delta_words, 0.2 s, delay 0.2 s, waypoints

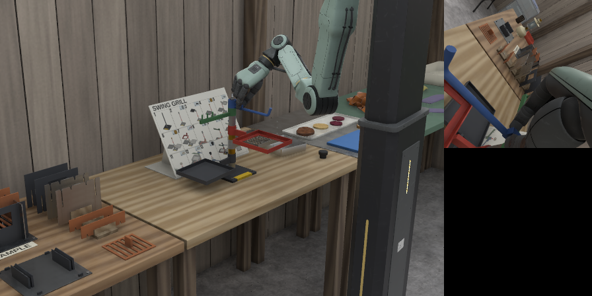R 72 597 2201, -35 92 20, -68 -11 -72, 0, tips 19 42 149, 22 68 151, 8 54 75, -14 52 67. Base. Camera 887, 0 33 94, 100 0 0

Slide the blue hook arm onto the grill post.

R up 15 near 2 tipaway 0 open 6t501494500i499506499m500500501r500499502 B499500500
